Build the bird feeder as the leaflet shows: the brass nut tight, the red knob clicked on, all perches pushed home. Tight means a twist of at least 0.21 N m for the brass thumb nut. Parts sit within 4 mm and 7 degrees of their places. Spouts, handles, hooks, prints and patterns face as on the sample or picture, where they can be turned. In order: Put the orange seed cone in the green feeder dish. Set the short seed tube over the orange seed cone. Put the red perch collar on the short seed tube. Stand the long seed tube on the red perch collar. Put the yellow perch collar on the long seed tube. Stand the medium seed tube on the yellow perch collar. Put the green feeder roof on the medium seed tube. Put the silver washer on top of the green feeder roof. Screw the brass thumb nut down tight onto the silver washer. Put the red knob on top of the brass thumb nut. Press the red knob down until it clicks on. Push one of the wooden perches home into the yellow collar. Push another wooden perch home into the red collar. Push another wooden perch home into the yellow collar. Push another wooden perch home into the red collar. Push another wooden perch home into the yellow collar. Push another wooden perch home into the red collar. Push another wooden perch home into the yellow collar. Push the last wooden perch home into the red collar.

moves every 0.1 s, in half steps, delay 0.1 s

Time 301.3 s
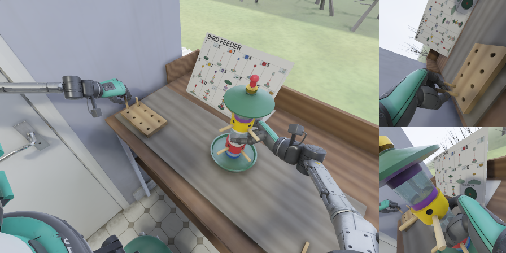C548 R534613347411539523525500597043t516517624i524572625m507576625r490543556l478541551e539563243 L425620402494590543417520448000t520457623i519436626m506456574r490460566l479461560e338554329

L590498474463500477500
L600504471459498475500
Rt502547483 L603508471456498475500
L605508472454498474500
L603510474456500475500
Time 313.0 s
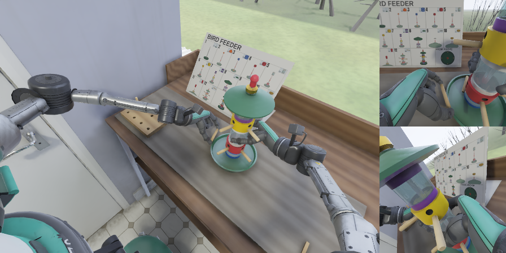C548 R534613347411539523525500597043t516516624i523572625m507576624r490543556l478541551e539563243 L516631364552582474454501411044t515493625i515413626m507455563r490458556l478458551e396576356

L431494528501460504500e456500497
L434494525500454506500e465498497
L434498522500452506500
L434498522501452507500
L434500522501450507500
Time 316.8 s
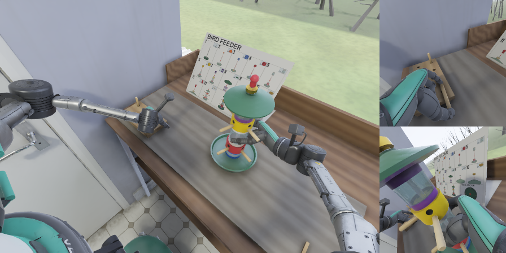C548 R534613347411539523525500597043t516516624i523572625m506576624r490543556l478541551e539563243 L464636385532588535568505427044t516493625i515413626m507455563r490457556l478458551e384579354

hold
hold
Li500511500
Lt500494500i500505500
Lt500501500i501500500
Li500499500
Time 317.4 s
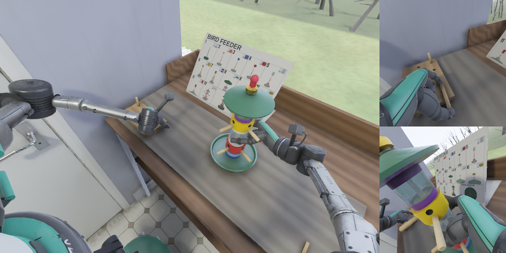C548 R534613347411539523525500597043t516516624i523572625m506576624r490543556l478541551e539563243 L464636385532588535568505427044t516493625i515413626m507455563r490457556l478458551e384579354

Lt500502500i500498500
Lt500502500i500498500
Lt500503500i500497500
Lt500504500i500497500m500500501r500501501l500500501
Lt499503500m500501505r500503503l500501503
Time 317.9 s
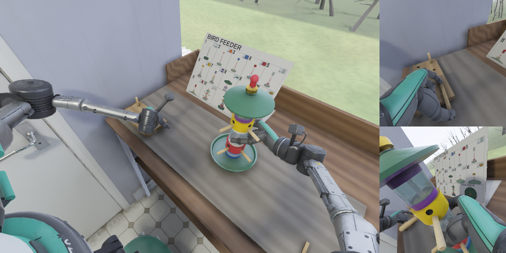C548 R534613347411539523525500597043t516516624i523572625m506576624r490543556l478541551e539563243 L464636385531588535568505427049t517496625i515410626m507455563r490457556l478458551e384579354

Li500498500m500502507r500502506l501503504
Lt499501500m500502508r500500505l500501504
Lm500500506r500500503l500501503
Lm500499504r500500502l500500502
Lr500500502
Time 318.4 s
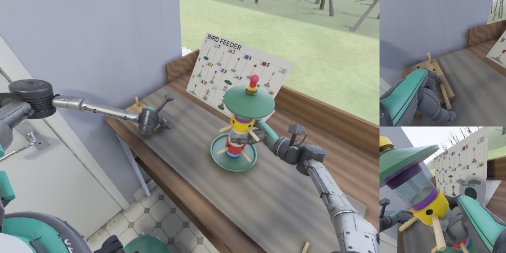C548 R534613347411539523525500597043t516516624i523572625m506576624r490543556l478541551e539563243 L464636385532588535568505427052t515499625i515407626m507457572r490459562l478460555e384579354

Lr500500502l501500502
Lm500500501r500500502
L500496500r500500502
L500494500l500500502
L504486502500504500500r500501501
L511476503500510500500r500501501
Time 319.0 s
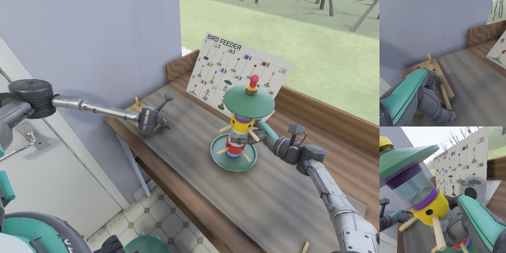C548 R534613347411539523525500597043t516516624i523572625m506576624r490543556l478541551e539563243 L464635385532588535568505427053t515500625i515407626m507456574r490459565l479461558e384579354

L525470504499520499500
L541470506497532497500
L553472508497544497500
L562476509499550496500
L565482503499554496500
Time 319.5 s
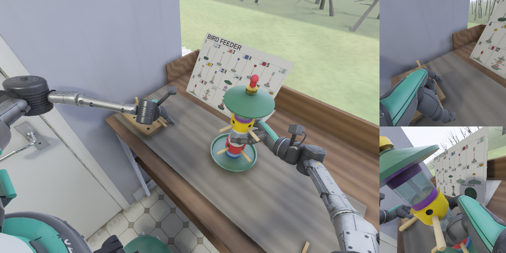C548 R534613347411539523525500597043t516516624i523572625m506576624r490543556l478541551e539563243 L473628386540588525550503413053t515500625i515407626m507456574r490460566l479461559e382576355

L568486497499556496500e500486503
L568486492499556496500
L570488488499556496500
L569490483496556496500
L569494481496556496500
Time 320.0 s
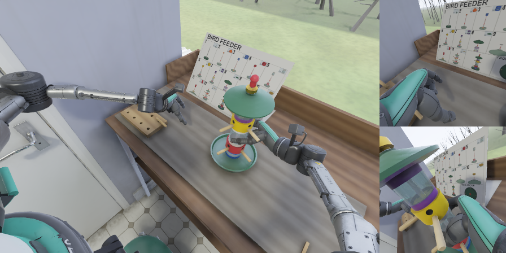C548 R534613347411539523525500597043t516516624i523572625m506576624r490543556l478541551e539563243 L491624385549587502502501400053t515500625i515407626m507456574r490460566l479461559e383574355

L569496478497556497500
L570496476499554496500
L569498475497554494500e545492505
L568502473496556496500e552492504
L568502473497556497500
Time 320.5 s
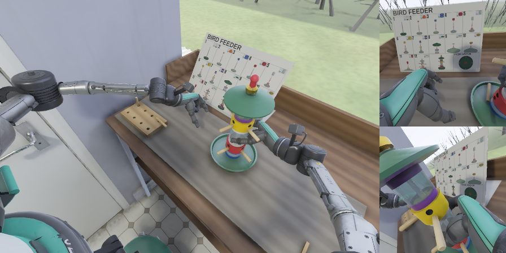C548 R534613347411539523525500597043t516516624i523572625m506576624r490543556l478541551e539563243 L509623378545586475454498411053t515500625i515407626m507456574r490460566l479461559e391573356

L569508472497554497500
L571510474499554496500
L568516476499554496500
L562522479499552496500
L553528481499546496500
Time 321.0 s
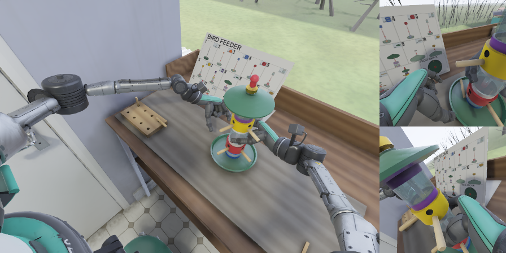C548 R534613347411539523525500597043t515516624i523572625m506576624r490543556l478541551e539563243 L526626371529584454417498444053t515500625i515407626m507456574r490460566l479461559e411577354

L542528481499534496500
L531526480500522497500
Rt500547483i498477493 L524520481501512499500
L518516478
L515510478
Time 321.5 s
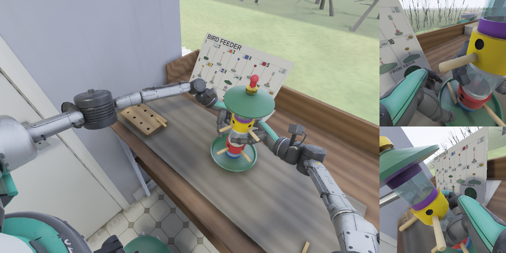C548 R534613347411539523525500597043t515516624i523572625m506576624r490543556l478541551e539563243 L536632364517582445405500470053t515500625i515407626m507456574r490460566l479461559e432582344

L514508479
L511506482
L508506488
hold
L501502499
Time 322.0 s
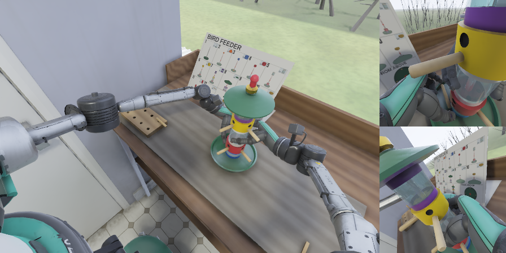C548 R534613347411539523525500597043t515516624i524572625m506576624r490543556l478541551e539563243 L539635360517582446405500470053t515500625i515407626m507456574r490460566l479461559e434583343

hold
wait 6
L499502499
L500506497
L499506496
L497504497499500499500
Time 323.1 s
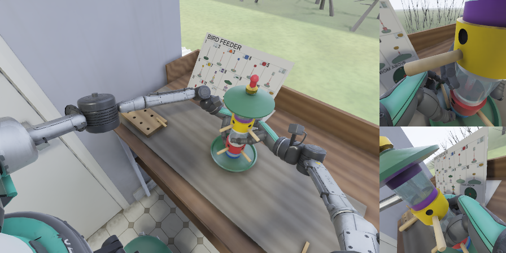C548 R534613347411539523525500597043t515516624i524572625m506576624r490543556l478541551e539563243 L539635359517582446405500470053t515500625i515407626m507456574r490460566l479461559e433584343

L494504497
L494504497
L493502498
L492502497
L492502497i500504500
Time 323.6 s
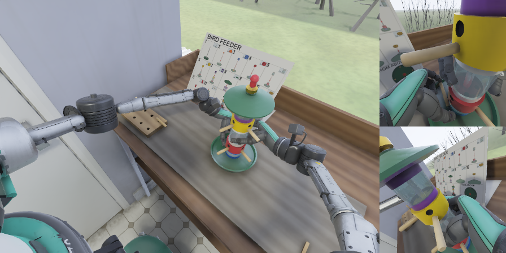C548 R534613347411539523525500597043t515516624i524572625m506576624r490543556l478541551e539563243 L538636359518582446405500470055t515500625i515404625m507456574r490460566l479461559e431585344

L493502498i500506501
L496502498i500508501
Li500510502
Li500511502
Li500512502
Li500513501
L500500500i500514501
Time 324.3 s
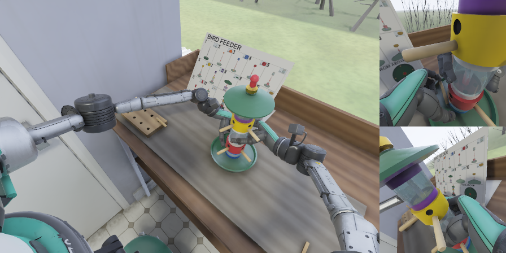C548 R534613347411539523525500597043t515516624i524572625m506576624r490543556l478541551e539563243 L537636358518582446405501469056t515500625i515401625m507456574r490460566l479461559e430585344

L503498500i500515501
L504494502i500505501
L503492500i500500501
L500494500i500494500
L497500500i500492499
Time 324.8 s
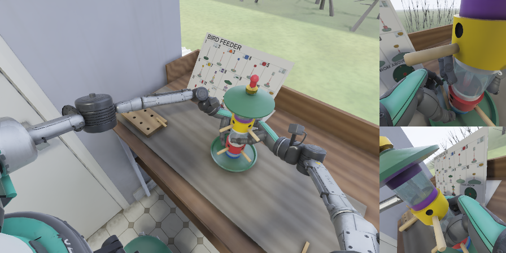C548 R534613347411539523525500597043t515516624i524572625m506576624r490543556l478541551e539563243 L538636359518582445405500470049t515500625i515415626m507456574r490460566l479461559e431585344

L497504500
L499504499
L499502499
L496502498
L493502498
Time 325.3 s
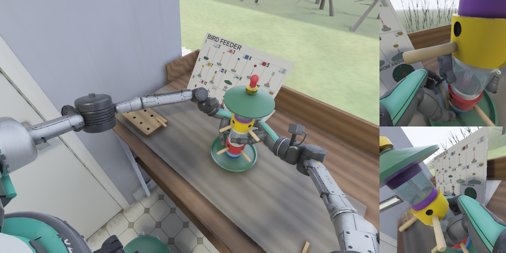C548 R534613347411539523525500597043t515516624i524572625m506576624r490543556l478541551e539563243 L537636358517582445405500470053t515500625i515407625m507456574r490460566l479461559e430585344

L489500497
L487500495e481494512
L487500495e481494512
L487498498
L489500497
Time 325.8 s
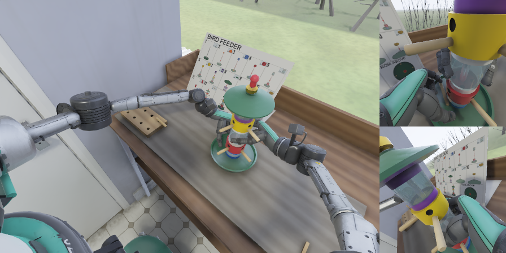C548 R534613347411539523525500597043t515516624i524572625m506576624r490543556l478541551e539563243 L535636357518582446405500470053t515500625i515407625m507456574r490460566l479461559e426585347

L489500497
L492500497
L494500500
hold
hold
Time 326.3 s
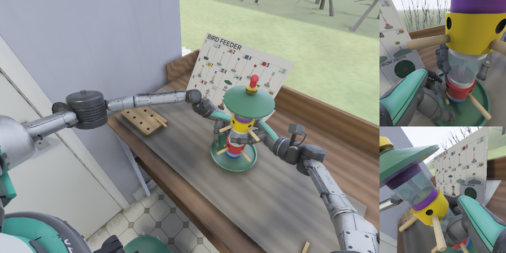C548 R534613347411539523525500597043t515516624i524572625m506576624r490543556l478541551e539563243 L532636357518582446405500470053t515500625i515407625m507456574r490460566l479461559e423585348

hold
L507498499501498501500
Rt502547483i497477492m500476489 L513496502501496501500
L515498502
L514502503
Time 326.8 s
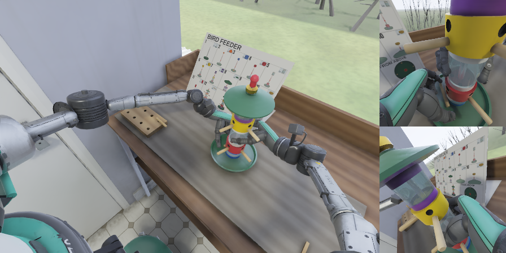C548 R534613347411539523525500597043t515516624i524572624m507575624r490543556l478541551e539563243 L534636357518582446405500468053t515500625i515407625m507456574r490460566l479461559e424585348

L511506503
L507508502
L503510500
L500508500
L500506500
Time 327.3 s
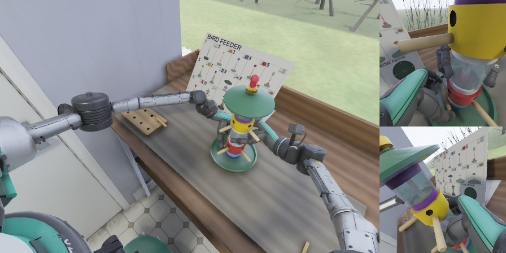C548 R534613347411539523525501597043t515516624i524572624m508575624r490543556l478541551e539563243 L536638358518582446405500468053t515500625i515407625m507456574r490460566l479461559e427585346

hold
Lt499500500
hold
Lt499498500i500504500
Lt499496500i500506500
hold
Lt499495500i499506500
